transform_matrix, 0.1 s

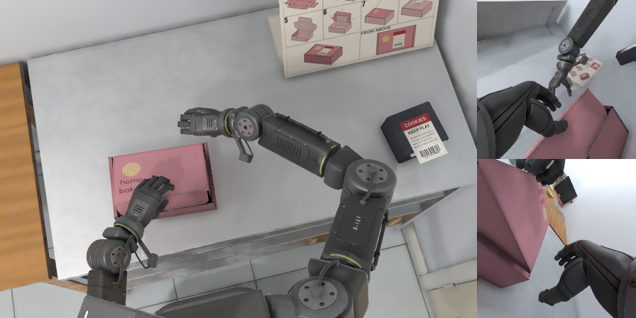R 558 -104 114, 33 14 -93, 21 95 21, 59, tips 13 3 105, 18 76 105, 3 73 105, -10 73 102, -23 72 92. L 404 1 156, 34 -44 -84, -70 47 -53, 25, tips 13 -23 104, 17 -59 105, 3 -61 105, -11 -62 102, -23 -61 92. Base. Camera 83 -88 1402, 28 -7 -96, -23 -97 0
right matrix: -0.921 0.208 0.329 0.558 0.264 0.955 0.137 -0.104 -0.286 0.213 -0.934 0.114; gripper: 0.059; thumb: 0.013 0.003 0.105; index: 0.018 0.076 0.105; middle: 0.003 0.073 0.105; ring: -0.010 0.073 0.102; little: -0.023 0.072 0.092
left matrix: -0.625 -0.705 0.337 0.404 -0.767 0.472 -0.435 0.001 0.148 -0.530 -0.835 0.156; gripper: 0.025; thumb: 0.013 -0.023 0.104; index: 0.017 -0.059 0.105; middle: 0.003 -0.061 0.105; ring: -0.011 -0.062 0.102; little: -0.023 -0.061 0.092
base: 0.000 0.000 0.000

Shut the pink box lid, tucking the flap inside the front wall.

right matrix: -0.903 0.271 0.334 0.551 0.332 0.933 0.138 -0.119 -0.274 0.235 -0.933 0.124; gripper: 0.039; thumb: 0.013 0.014 0.105; index: 0.018 0.063 0.105; middle: 0.004 0.062 0.105; ring: -0.010 0.063 0.102; little: -0.023 0.064 0.091
left matrix: -0.664 -0.682 0.306 0.406 -0.738 0.534 -0.411 0.006 0.118 -0.499 -0.859 0.157; thumb: 0.013 -0.019 0.104; index: 0.017 -0.059 0.106; middle: 0.003 -0.059 0.105; ring: -0.011 -0.059 0.102; little: -0.023 -0.062 0.092
